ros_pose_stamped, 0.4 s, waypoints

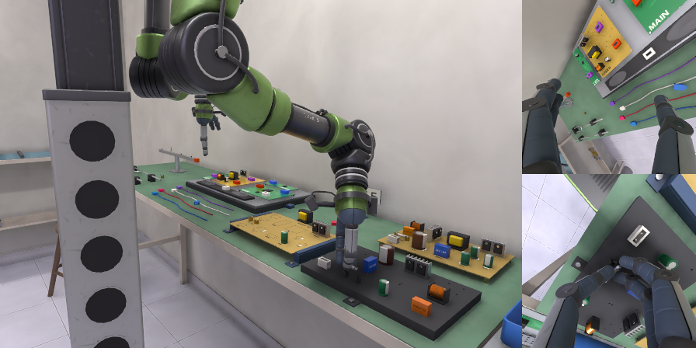R 298 -249 49, 1 0 -100, 59 80 0, 2, tips 0 -1 142, 12 23 147, -12 12 147. L 295 491 222, 33 43 -84, -52 -66 -55, 126, tips 0 75 145, 12 -74 147, -12 -74 147. Base. Camera -142 -709 342, 47 86 -19, 88 -47 1
right_pose: {position: {x: 0.2979, y: -0.2492, z: 0.0490}, orientation: {x: 0.313, y: 0.950, z: 0.001, w: 0.003}}
right_gripper: {position: 0.0015}
right_thumb: {thumb_x: 0.0000, thumb_y: -0.0009, thumb_z: 0.1420}
right_index: {index_x: 0.0115, index_y: 0.0228, index_z: 0.1469}
right_middle: {middle_x: -0.0115, middle_y: 0.0125, middle_z: 0.1467}
left_pose: {position: {x: 0.2947, y: 0.4913, z: 0.2222}, orientation: {x: -0.907, y: 0.311, z: -0.091, w: 0.269}}
left_gripper: {position: 0.1261}
left_thumb: {thumb_x: 0.0000, thumb_y: 0.0752, thumb_z: 0.1454}
left_index: {index_x: 0.0115, index_y: -0.0741, index_z: 0.1465}
left_middle: {middle_x: -0.0115, middle_y: -0.0741, middle_z: 0.1465}
base: {forward: 0.0000, left: 0.0000, turn_left: 0.000}

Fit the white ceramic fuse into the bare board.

right_pose: {position: {x: 0.2904, y: -0.1666, z: 0.0828}, orientation: {x: 0.313, y: 0.949, z: 0.019, w: 0.028}}
right_gripper: {position: 0.0000}
right_thumb: {thumb_x: 0.0000, thumb_y: 0.0033, thumb_z: 0.1399}
right_index: {index_x: 0.0115, index_y: 0.0221, index_z: 0.1469}
right_middle: {middle_x: -0.0115, middle_y: 0.0046, middle_z: 0.1441}
left_pose: {position: {x: 0.2944, y: 0.4915, z: 0.2223}, orientation: {x: -0.907, y: 0.311, z: -0.091, w: 0.269}}
base: {forward: 0.0001, left: 0.0002, turn_left: 0.000}
